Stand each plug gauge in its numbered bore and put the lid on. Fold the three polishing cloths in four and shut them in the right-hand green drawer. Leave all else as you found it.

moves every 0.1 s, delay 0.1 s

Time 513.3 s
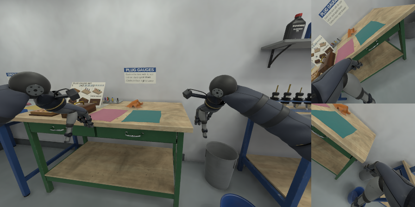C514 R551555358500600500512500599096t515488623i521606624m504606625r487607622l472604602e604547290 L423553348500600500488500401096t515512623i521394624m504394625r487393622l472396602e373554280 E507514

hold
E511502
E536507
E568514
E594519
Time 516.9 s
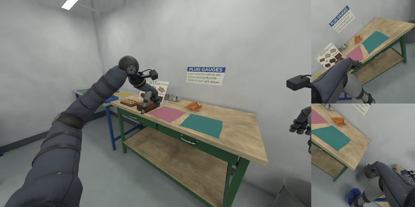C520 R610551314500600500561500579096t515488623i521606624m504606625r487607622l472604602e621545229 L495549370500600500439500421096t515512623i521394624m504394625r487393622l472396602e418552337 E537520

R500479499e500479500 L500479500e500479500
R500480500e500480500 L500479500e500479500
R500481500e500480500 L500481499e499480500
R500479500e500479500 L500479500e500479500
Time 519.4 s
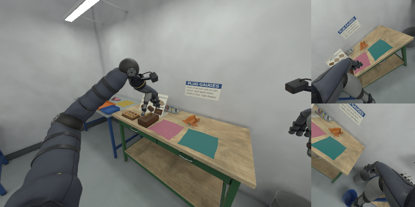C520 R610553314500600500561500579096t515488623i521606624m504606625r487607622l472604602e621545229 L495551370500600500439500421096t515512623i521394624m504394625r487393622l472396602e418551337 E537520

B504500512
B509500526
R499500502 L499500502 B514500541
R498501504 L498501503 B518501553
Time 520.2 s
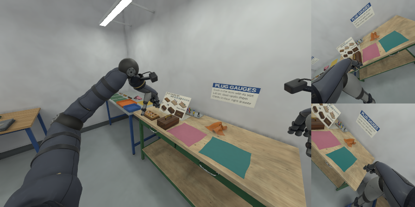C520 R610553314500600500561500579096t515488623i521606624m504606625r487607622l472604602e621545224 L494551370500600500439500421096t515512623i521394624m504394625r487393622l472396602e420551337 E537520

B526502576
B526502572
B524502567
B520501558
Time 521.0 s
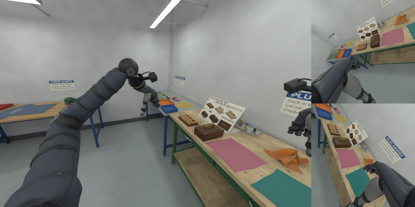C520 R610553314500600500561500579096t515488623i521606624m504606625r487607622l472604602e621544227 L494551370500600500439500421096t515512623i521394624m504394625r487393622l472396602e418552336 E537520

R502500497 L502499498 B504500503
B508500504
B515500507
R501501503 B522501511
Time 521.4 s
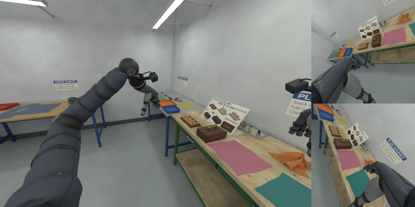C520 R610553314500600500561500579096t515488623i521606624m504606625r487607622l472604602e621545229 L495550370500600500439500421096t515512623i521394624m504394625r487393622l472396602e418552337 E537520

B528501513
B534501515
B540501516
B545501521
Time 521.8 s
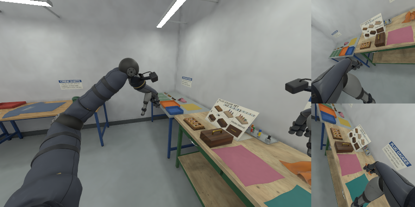C520 R611553314500600500561500579096t515488623i521606624m504606625r487607622l472604602e621545226 L495551370500600500439500421096t515512623i521394624m504394625r487393622l472396602e417551335 E537520

R501500501 B550501523
L500501502 B555501526
B559502529
B562502531
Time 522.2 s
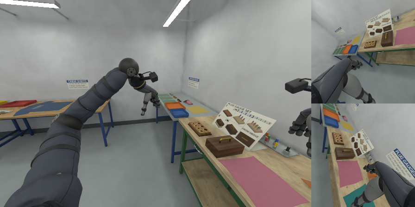C520 R610553314500600500561500579096t515488623i521606624m504606625r487607622l472604602e620545225 L495551370500600500439500421096t515512623i521394624m504394625r487393622l472396602e417551335 E537520

B565502531
R499500500 B568502532
B571502535
B572503535
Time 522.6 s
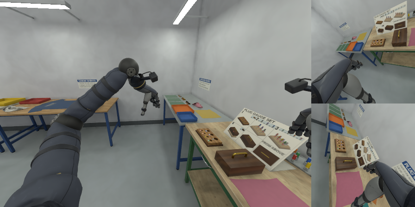C520 R610553314500600500561500579096t515488623i521606624m504606625r487607622l472604602e619545225 L495551370500600500439500421096t515512623i521394624m504394625r487393622l472396602e417551335 E537520

B573503536
B573503535
B573502533
B572502534
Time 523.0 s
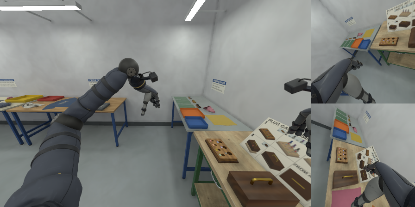C520 R610553314500600500561500579096t515488623i521606624m504606625r487607622l472604602e619545224 L494551370500600500439500421096t515512623i521394624m504394625r487393622l472396602e416551334 E537520

B570503535
B568503535
B566502530
B563502528
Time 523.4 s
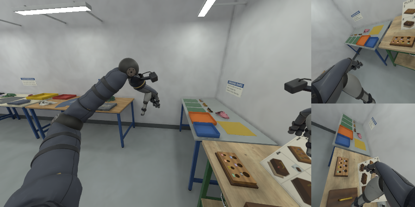C520 R610553314500600500561500579096t515488623i521606624m504606625r487607622l472604602e619545225 L494551370500600500439500421096t515512623i521394624m504394625r487393622l472396602e416551334 E537520

B559502529
B555502527
B551501523
B546501521
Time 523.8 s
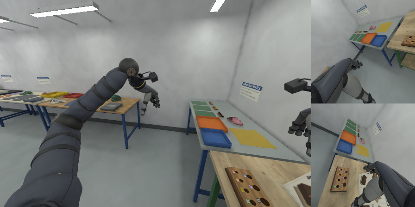C520 R610553314500600500561500579096t515488623i521606624m504606625r487607622l472604602e619545225 L494551370500600500439500421096t515512623i521394624m504394625r487393622l472396602e416551335 E537520

B540501519
R500499498 B534501517
L499499498 B529501512
B523501509
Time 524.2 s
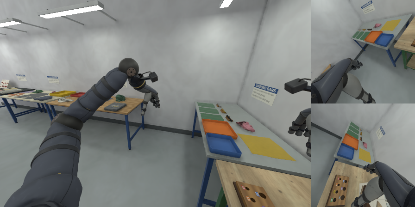C520 R610553314500600500561500579096t515488623i521606624m504606625r487607622l472604602e620544226 L494551370500600500439500421096t515512623i521394624m504394625r487393622l472396602e417551335 E537520

B516500506
B510500503
hold
hold
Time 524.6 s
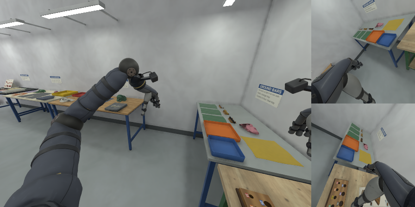C520 R610553314500600500561500579096t515488623i521606624m504606625r487607622l472604602e621545228 L495551370500600500439500421096t515512623i521394624m504394625r487393622l472396602e417551336 E537520

hold
hold
hold
hold
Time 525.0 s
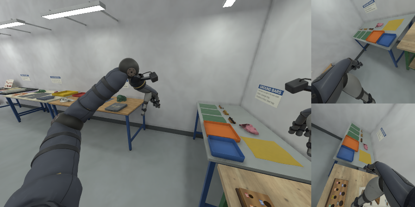C520 R610553314500600500561500579096t515488623i521606624m504606625r487607622l472604602e622545229 L495551370500600500439500421096t515512623i521394624m504394625r487393622l472396602e418551337 E537520

hold
hold
hold
E492502
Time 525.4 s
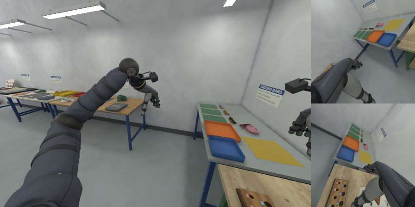C520 R610553314500600500561500579096t515488623i521606624m504606625r487607622l472604602e621545229 L495551370500600500439500421096t515512623i521394624m504394625r487393622l472396602e418551337 E537520

E471508
E441516
E409525
E380532
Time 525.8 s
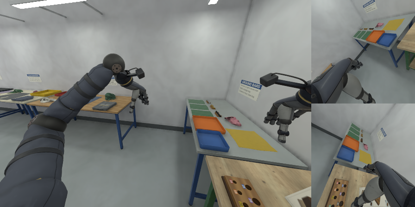C522 R597552329500600500549500587096t515488623i521606624m504606625r487607622l472604602e620544246 L474550368500600500451500413096t515512623i521394624m504394625r487393622l472396602e403551324 E529522

E358538
E345542
E343543
E352540
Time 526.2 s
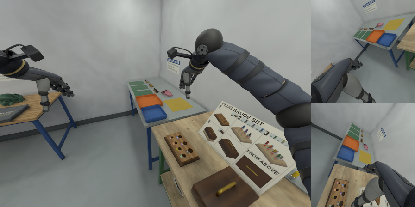C532 R523548367500600500491500600096t515488623i521606624m504606625r487607622l472604602e588540312 L399546330500600500509500400096t515512623i521394624m504394625r487393622l472396602e365547253 E495532

E371535
E398527
E431519
hold
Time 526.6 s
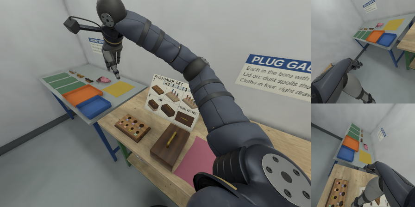C540 R448545360500600500441500581096t515488623i521606624m504606625r487607622l472604602e532537347 L361543265500600500559500419096t515512623i521394624m504394625r487393622l472396602e372544181 E464540

hold
hold
hold
hold
hold
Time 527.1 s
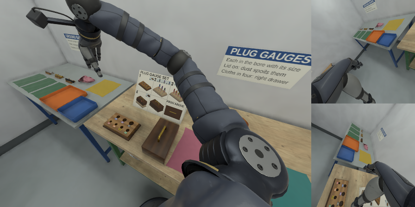C541 R437545355500600500434500575096t515488623i521606624m504606625r487607622l472604602e522536349 L359543253500600500566500425096t515512623i521394624m504394625r487393622l472396602e376543171 E459541

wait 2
R500500499499500501500
R499501497497500502500
R498503495495500503500e503501501
R496503493493501504500e505501501
R496503491490501506500e504500501
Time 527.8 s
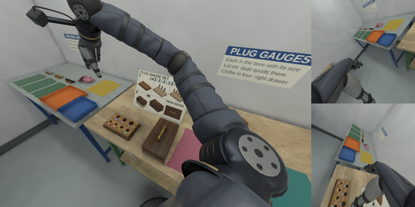C541 R436545354497600496434501575096t515488623i521606624m504606625r487607622l472604602e523537350 L359543253500600500566500425096t515512623i521394624m504394625r487393622l472396602e376543171 E459541

R495503488487501507500e507503502
R495503486485502508500e508503502
R494502483482503509500e508503502
R494500481479503509500e509503502
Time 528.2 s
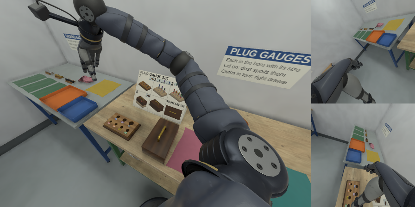C541 R433547348488597479435508576096t515488623i521606624m504606625r487607622l472604602e525538350 L359543253500600500566500425096t515512623i521394624m504394625r487393622l472396602e376543171 E459541

R495498479477504510500e511506503
R495495478474505510500e513507503
R496492477470506510500e514504502
R497487478467508510500e516504502
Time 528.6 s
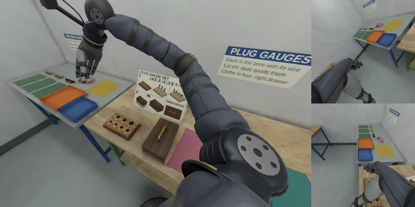C541 R430545338472582449437525574096t515488623i521606624m504606625r487607622l472604602e530540351 L359543253500600500566500425096t515512623i521394624m504394625r487393622l472396602e376543171 E459541

R498482480464509509500e516506502
R499477482460509508500e517507502
R501473485457510507500e516509502
R503468491454511505500e519507501
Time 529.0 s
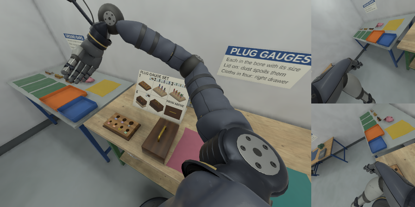C541 R428536328455542421441553561096t515488623i521606624m504606625r487607622l472604602e536542352 L359543253500600500566500425096t515512623i521394624m504394625r487393622l472396602e376543171 E459541

R504465498451512504500e519508501
R506462506448512503500e521508500
R508462515446511501500e521506499
R510464525443511499500e520509499
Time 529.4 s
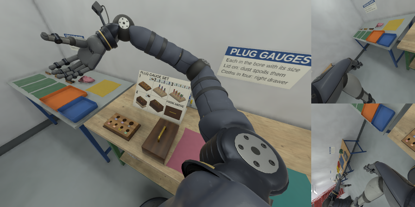C541 R429520327440479423444580522096t515488623i521606624m504606625r487607622l472604602e545545352 L359543253500600500566500425096t515512623i521394624m504394625r487393622l472396602e376543170 E459541

R511467533441510498500e522508498
R513473541439509498500e523508497
R515481549437508497500e523506496
R516490555435507497500
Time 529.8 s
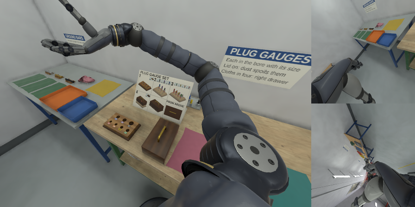C541 R433503342430433474445573460096t515488623i521606624m504606625r487607622l472604602e554548351 L359543253500600500566500425096t515512623i521394624m504394625r487393622l472396602e376543171 E459541

R518500558435507497500
R520510559434506498500
R522520558433505499500
R524531553433505500500
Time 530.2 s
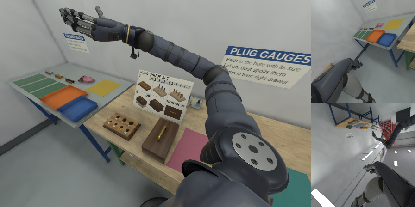C541 R441503369428447545440513421096t515488623i521606624m504606625r487607622l472604602e563551349 L359543253500600500566500425096t515512623i521394624m504394625r487393622l472396602e376543171 E459541

R526539547434506501500
R532543543435507503500
R547537543440511506500e531504486
R570527543446516508500e539504479
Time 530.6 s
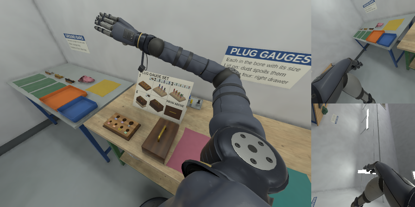C541 R453521392434509575435442450096t515488623i521606624m504606625r487607622l472604602e573552346 L359543253500600500566500425096t515512623i521394624m504394625r487393622l472396602e376543171 E459541

R587520539451518510500
R593516528455518511500
R589516515458517512500
R583516503460517513500
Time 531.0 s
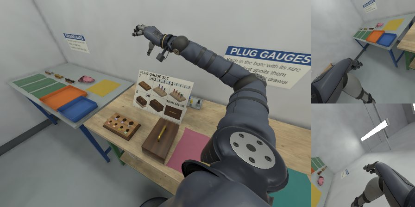C541 R487533407447555564443421520096t515488623i521606624m504606625r487607622l472604602e591553334 L359543253500600500566500425096t515512623i521394624m504394625r487393622l472396602e376543170 E459541

R579520497464516511500
R578525495470516506500
R578528494474517501500
R576528489477516498500
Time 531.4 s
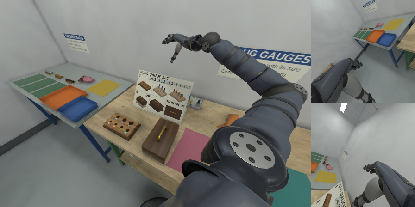C541 R522543407449575542466438570096t515488623i521606624m504606625r487607622l472604602e607553317 L359543253500600500566500425096t515512623i521394624m504394625r487393622l472396602e376543171 E459541

R571524484479514498500
R564519479481513498500e516491463
R557515475483512498500e513489465
R550512473484511499500e510490468
